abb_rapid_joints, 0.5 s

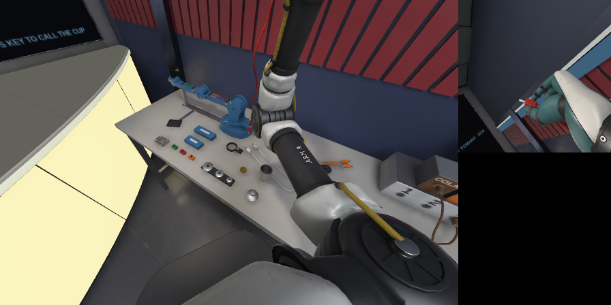R joints 78 18 120 3 -84 81, 474 -313 735, 90 40 16, 31 -86 42, 3, tips 17 35 124, 16 59 125, 7 46 62, -10 43 55, -22 42 50. Torso joints 353. Base. Head -25 48. Camera 79 -37 600, 58 -28 -76, -42 -91 1
MoveAbsJ [77.7,17.7,119.9,3.1,-83.6,80.8], vmax, fine, tool0;
g_MoveTo 2.9;
Set_thumb [16.8,34.6,124.2];
Set_index [15.7,59.3,124.9];
Set_middle [6.8,45.8,61.9];
Set_ring [-10.1,43.1,55.1];
Set_little [-21.9,42.2,50.1];
Set_torso [352.7];
Set_base [0.0,0.0,0.0];
Set_head [-25.0,48.0];

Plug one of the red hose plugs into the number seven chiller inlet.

MoveAbsJ [78.7,13.8,120.1,4.2,-83.4,82.0], vmax, fine, tool0;
g_MoveTo 0.0;
Set_thumb [17.5,48.7,119.6];
Set_index [17.7,45.2,119.9];
Set_middle [6.8,45.8,61.8];
Set_ring [-10.7,43.7,55.4];
Set_little [-22.1,42.1,49.9];
Set_base [0.1,0.1,0.0];
